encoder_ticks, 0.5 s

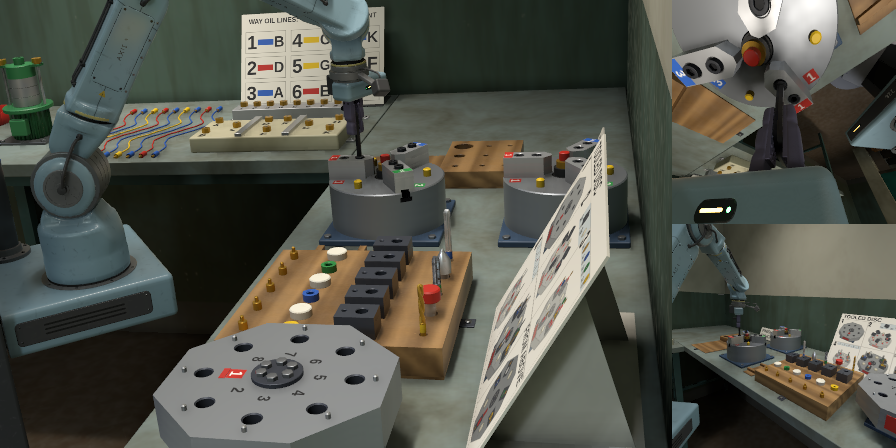R joints 24 26 14 97 -26 69 -138, 547 -117 185, 0 1 -100, -93 -37 0, 7. Torso joints 457. Base. Camera -163 -1643 622, 37 86 -35, 90 -42 -9
2323,2339,2212,3152,1756,2828,476,7,457,0,0,2048

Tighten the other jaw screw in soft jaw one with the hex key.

2213,2337,2070,3145,1825,2821,1068,0,457,0,0,2048
